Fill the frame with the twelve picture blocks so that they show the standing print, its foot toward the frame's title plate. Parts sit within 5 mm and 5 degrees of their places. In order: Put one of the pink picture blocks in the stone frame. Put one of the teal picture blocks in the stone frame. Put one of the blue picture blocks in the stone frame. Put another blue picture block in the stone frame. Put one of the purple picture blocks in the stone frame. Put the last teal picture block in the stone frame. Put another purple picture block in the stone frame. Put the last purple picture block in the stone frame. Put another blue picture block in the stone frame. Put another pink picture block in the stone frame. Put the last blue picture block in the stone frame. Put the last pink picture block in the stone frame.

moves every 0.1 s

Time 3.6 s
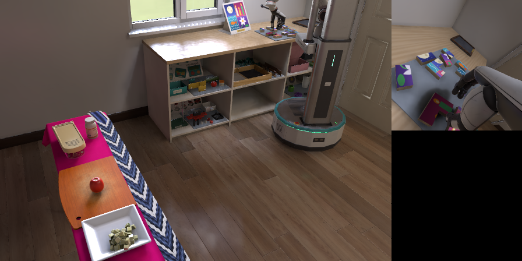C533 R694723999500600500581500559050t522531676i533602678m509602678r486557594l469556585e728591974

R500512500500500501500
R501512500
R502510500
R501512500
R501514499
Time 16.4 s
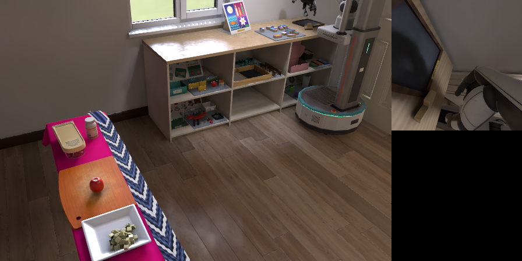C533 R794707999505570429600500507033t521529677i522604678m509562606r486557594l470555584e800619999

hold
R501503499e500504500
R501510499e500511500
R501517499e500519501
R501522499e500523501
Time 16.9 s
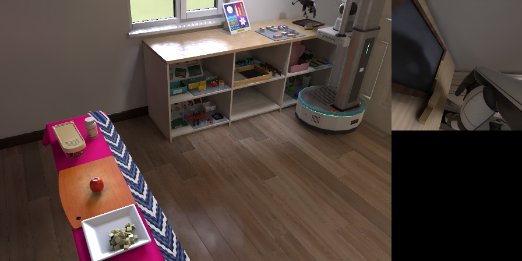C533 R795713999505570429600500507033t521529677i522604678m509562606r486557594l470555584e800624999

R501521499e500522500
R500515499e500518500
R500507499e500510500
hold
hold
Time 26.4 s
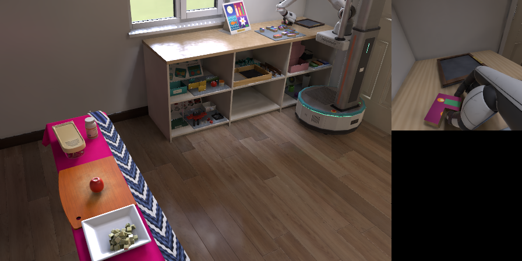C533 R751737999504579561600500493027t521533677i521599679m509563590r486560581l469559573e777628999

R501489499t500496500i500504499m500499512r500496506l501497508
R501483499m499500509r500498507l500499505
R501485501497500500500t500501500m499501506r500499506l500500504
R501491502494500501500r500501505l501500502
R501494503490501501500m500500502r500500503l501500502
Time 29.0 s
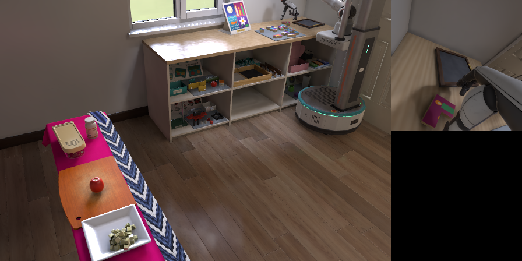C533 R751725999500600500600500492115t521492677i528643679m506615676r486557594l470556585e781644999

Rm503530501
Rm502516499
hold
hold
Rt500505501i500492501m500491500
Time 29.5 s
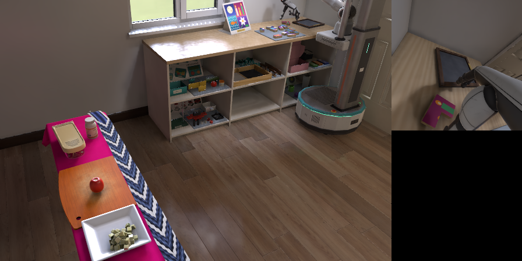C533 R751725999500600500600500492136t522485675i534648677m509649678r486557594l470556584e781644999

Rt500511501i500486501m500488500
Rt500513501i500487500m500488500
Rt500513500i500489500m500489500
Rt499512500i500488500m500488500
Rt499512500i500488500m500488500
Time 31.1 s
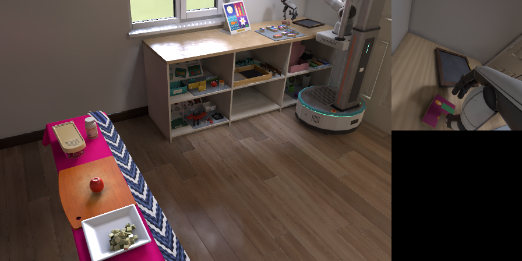C533 R751725999500600500600500492053t521528676i533602678m509602678r486557594l470556585e781644999

Rt500506499i500497499m500497499r500500497l501500498
Rt500501500i500499500m500499500r500500499l500500499
Ri500501500l500500501
Rm500502501r500500501
Rr500500501
hold
R501502499500499500500
R501509498
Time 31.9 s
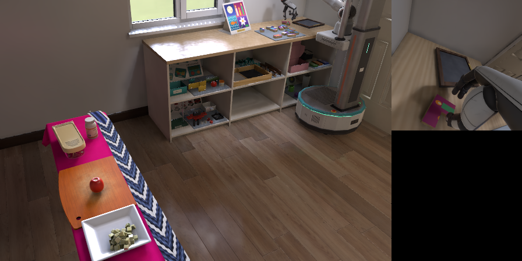C533 R751725999500600500600500493050t521531676i533602678m509602678r486557594l470556585e781644999

R501513498500498500500
R501512499
R501511499
R501514499
R501514499
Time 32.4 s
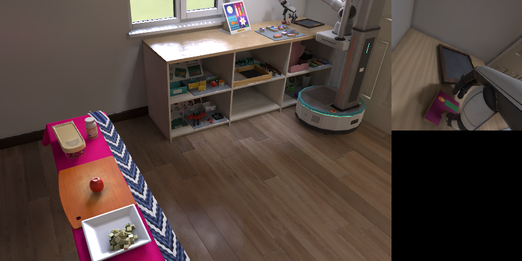C533 R751733999500600500600500494050t521531676i533602678m509602678r486557594l470556585e781646999

R501510499
R501504500
hold
hold
hold
Rt500505500i500496500m500494499
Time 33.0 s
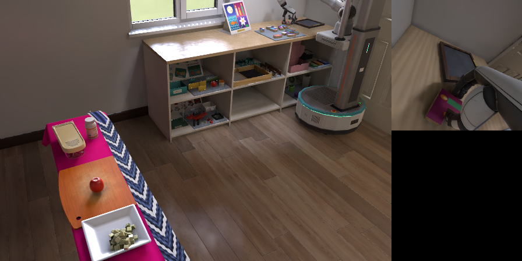C533 R751736999500600500600500494050t521531676i533602678m509602678r486557594l470556585e781647999

R501499499500499500500
Ri500496500m500495500
Rt500503500i500496500m500496500
Rt500503500i500496500m500496500
Rt500504500i500496500m500495500
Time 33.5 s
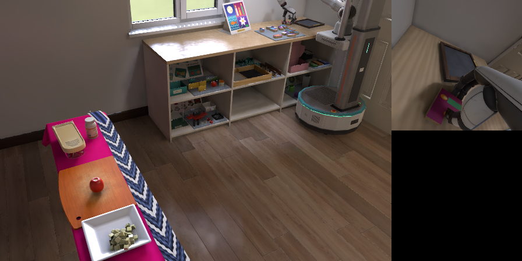C533 R751736999500600500600500495037t521536677i534595678m509594678r486557594l470556585e780646999

Rt500499500i500496500m501500500
Rt500502500i500499500m500499500
Rt500506499m500498499r500500498l500500498
Rt501511498i500498499m500496498r500500496l501500496
R501495500i499496499m500495498r500500496
R501487500t501510498i499495499m500494498r500500496l501501496
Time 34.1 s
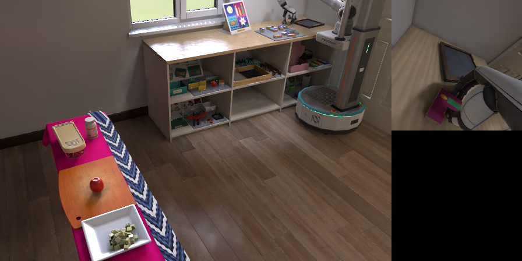C533 R751736999500600500600500495035t521538677i534594678m509594678r486557591l470556582e781646999

R501479499r500500496l501501496
R501473499r500500496
R506477501500499500500r500501496l500501497
R514486505500497500500r500501496l500501497
R526492509500494500500
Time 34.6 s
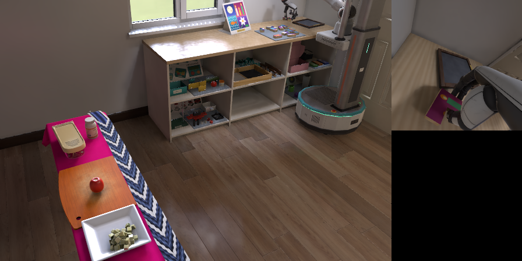C533 R753725999500600500600500497035t522537677i533594678m509594678r486557584l470557576e783640999

R537491513500491500500r499501497l500501497
R546490516500489500500
R553490519500487500500r500502498l500501498
R557492521500486500500
R558494521501485500500r500502498l500501499
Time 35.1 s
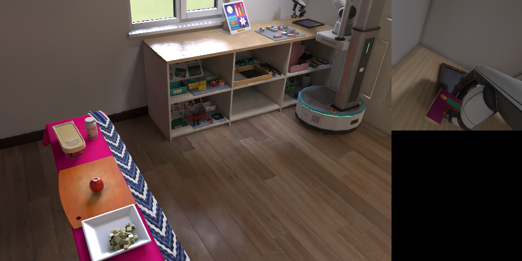C533 R776721999500600500599500517035t522537677i533594678m509594678r486559581l469559573e797623999

R557498520501485499500
R556501520501486499500
R553504519501487500500
R548506517501488500500
R539505514502490499500
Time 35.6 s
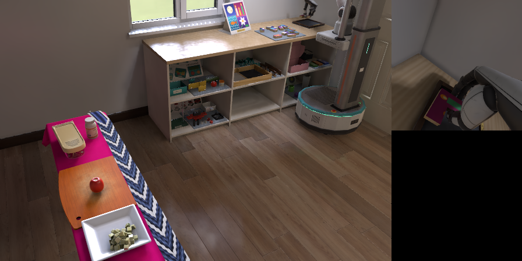C533 R808723999499600499589501546035t522537677i533594678m509594678r486560579l469560572e812614999

R529504510502493499500
R519501506501496499500
R508500502
hold
hold
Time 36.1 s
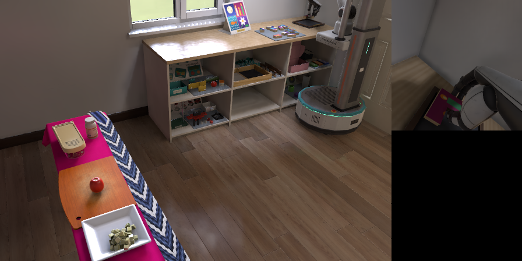C533 R817724999500600500585500552035t522537677i533594678m509594678r486560579l469560572e816613999

R500499500501500500500
hold
hold
R501502499502499501500
R501505498503499502500
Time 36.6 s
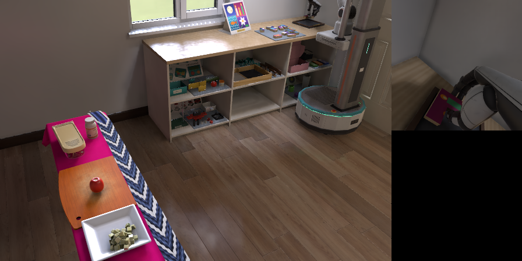C533 R817725999500600502585499553035t522537677i533594678m509594678r486560579l469560572e817613999

R501508498
R501510499
R501512499
R500511499
R500506500
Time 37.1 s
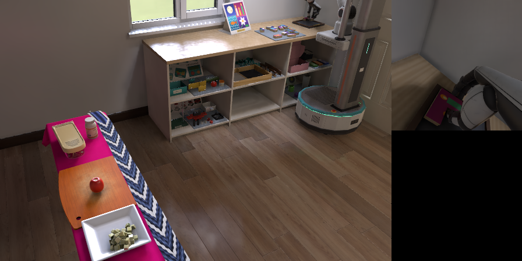C533 R818730999499600503585500553035t522537677i533594678m509594678r486560579l469560572e816614999

R501501501
R501499501
R501499500
hold
hold
Rt500505499i500498500m500498500
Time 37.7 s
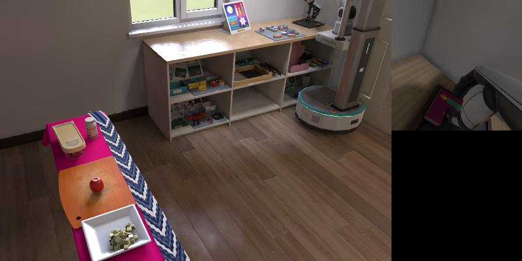C533 R818732999499600503585500553035t522537677i533594678m509593678r486560579l469560572e816615999

R501499499501500501500t500501500i500501500m500499500
Rt500499500m500501500
R500500499499500500500t500499500i500502500m500502500
R500500500t500498500i500502500m500503500
Rt500498500i500503500m500503500
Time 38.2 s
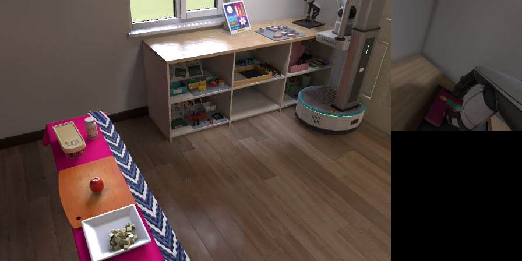C533 R818732999498600502585500553039t521535677i533596678m509595678r486560579l469560572e817615999

R500498499t500495500i500507500m500508500r500500504l501498504
R500496499t500496500i500508500m500509500r500498505l500498504
R500490499i500504500m500505500r500496506l501497508
R500485498r500498508l500499505
R494487489i500499500m500499500l500500504
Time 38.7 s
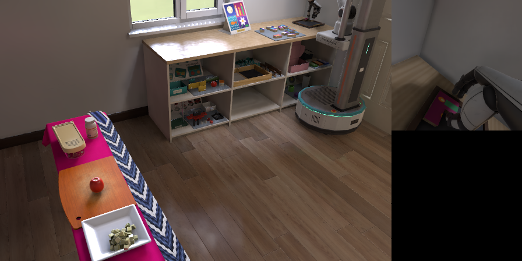C533 R817727999498600503585500553052t521530677i533603678m509604678r486557589l469557580e817613999

R487493478m500499500r500501505l501500502
R480495466500501499500r500500503l501500502
R476493457r500500503l501500502
R472492451499501500500l500500502
R469493447499502500500l500499502
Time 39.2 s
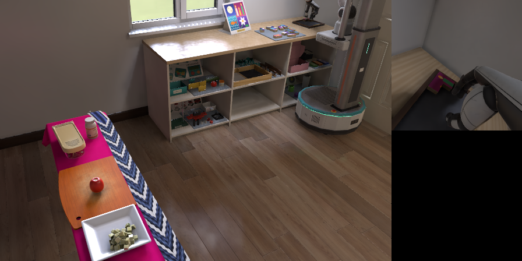C533 R806724999499600503586499552051t521530677i533602678m509603678r486557594l470557583e813604999

R468494446
R468495444498502500500
R469495446l501500500
R469496446497502500500
R469498446
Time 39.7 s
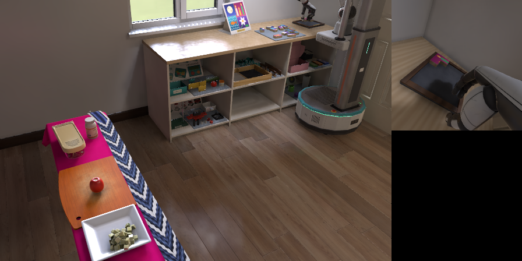C533 R786722999500600503588499548051t521530677i533602678m509603678r486557594l470556584e810596999

R468499446498501500500
R468500446498502501500
R468501445498502501500
R468502444
R468502445497501500500
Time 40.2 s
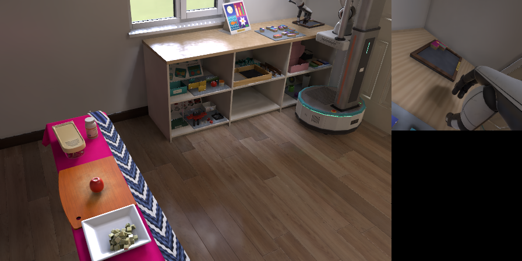C533 R767722999500600503589498546051t521530677i533602678m509603678r486557594l470556584e806594999

R469504445497502500500
R469505447497502501500
R472505451
R476504458498501501500
R481503467
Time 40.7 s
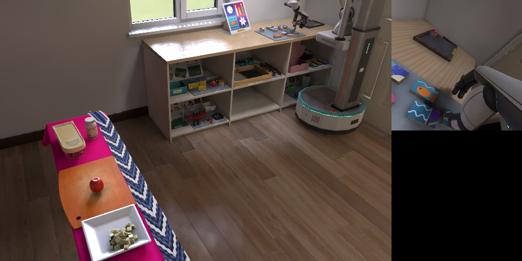C533 R752725999500600502590499543051t521530677i533602678m509603678r486557594l470556584e798595999

R486502476498501501500
R493501488
R498500496
hold
hold
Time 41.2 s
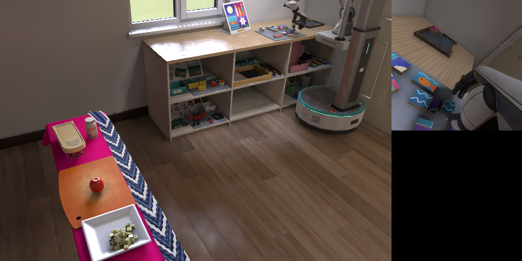C533 R749725999500600501590500543051t521530677i533602678m509603678r486557594l470556584e796596999

R501506500499499500500
R501512500
R501515500
R501515500
R501511500
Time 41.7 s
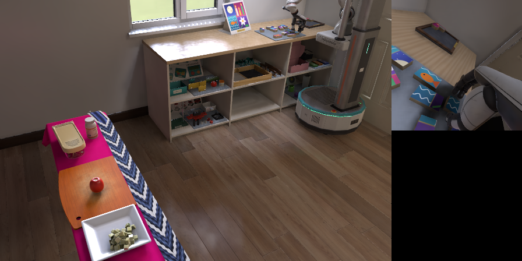C533 R749732999500600500590500543051t521530677i533602678m509603678r486557594l470556584e793598999

R501507500
hold
hold
hold
R501500500t500506500i500495500m500496501
hold
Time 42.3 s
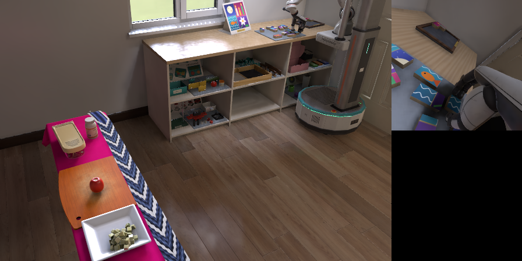C533 R749734999500600500590500543049t521532677i533601678m509602678r486557594l470556584e791599999

Rt500506500i500495500m500495500
Rt500505500i500495500m500494500
Rt500505500i500495500m500494500
Rt500500499i500499500m500494500
Rt500504499i500499500m500499499r500500499
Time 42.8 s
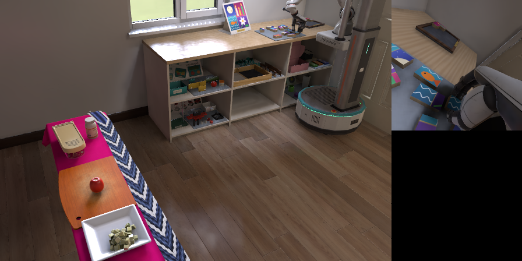C533 R749734999500600500590500543037t521537677i534595678m509594679r486557594l470556584e791599999

Rt500509498i500497499m500498498r500500496l500500497
Rt501512498i500495499m500497498l501500496
Rr500500496
R501496500t501511498i499494499m499494499r500500496l501501496
R501489500m499494498r499500496
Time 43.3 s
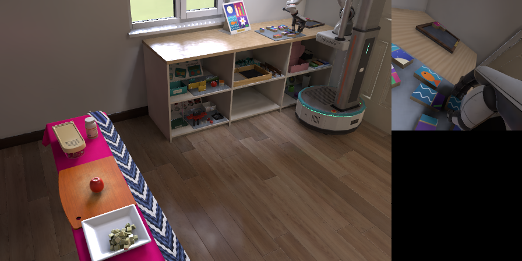C533 R749733999500600500590500544035t521539677i534595678m509595678r486557589l470556580e792598999

R501483500r499500496l500501497
R501479500m500495498r500501496l500501497
R504478503500498500500
R508478509500493500500r500501496l500501497
R513474516500488500500
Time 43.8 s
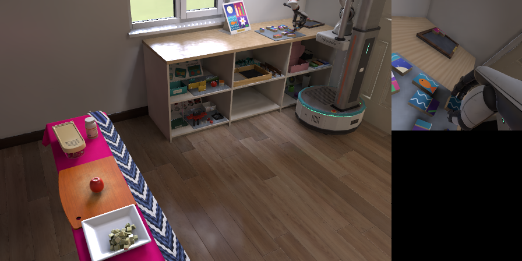C533 R750724999500600500589500546035t521538677i534594678m509595678r486558583l470558575e800594999

R517466522500484500500r499501497l500501498
R522459528500480500500
R525456533501476500500r500502499l500501499
R528459536501473499500
R531462540501471499500r500502499
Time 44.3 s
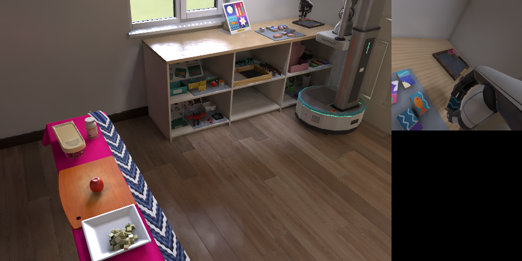C533 R761704999499600499565501576035t521538677i534594678m509595678r486559580l469559573e825587999

R532472541502470500500
R532484542502470500500
R531496540502471500500
R530508539502472500500
R527516534503475501500
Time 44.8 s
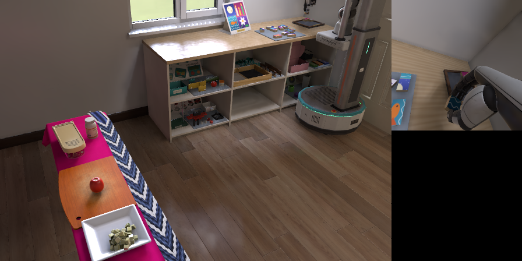C533 R779696999500600498508502600035t521538677i534594678m509595678r486561580l469560572e838587997

R522519528503480501500
R517518521503485501500
R516518519502487501500
R514517517502489500500
R511514514502491500500
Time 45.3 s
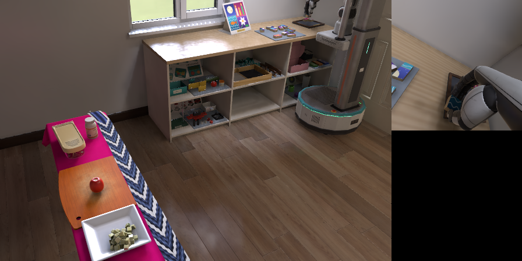C533 R789706999500600499477501597035t521538677i534594678m509595678r486561580l469560572e833587999

R510514512502492501500
R510513511501493501500
R509512510501494500500
R509512509501495500500
R508513509501495500500
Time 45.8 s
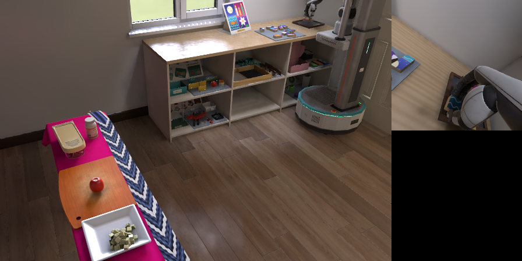C533 R793713999500600500464500593035t521538677i534594678m509595678r486561580l469560572e831587999

R508513509500494500500
R508514509500493500500
R509515510501492500500
R508515510501492500500
R507513510501493501500
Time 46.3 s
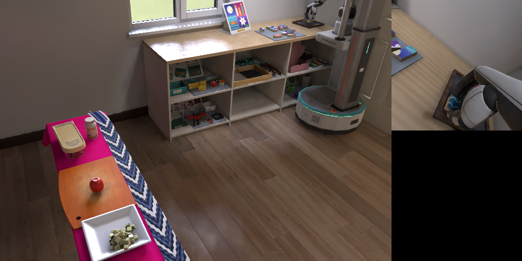C533 R797722999500600500451500587035t521538677i534594678m509595678r486561580l469560572e830589999

R506509507500495501500
R504505502
R501500500
R500499499501500500500
hold
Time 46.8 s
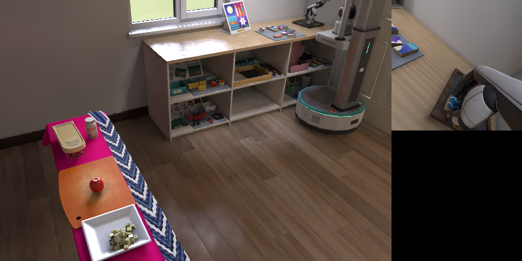C533 R799725999499600500447499585035t521538677i534594678m509595678r486561580l469560572e831590999

hold
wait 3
R500499499
R499500498
hold
hold
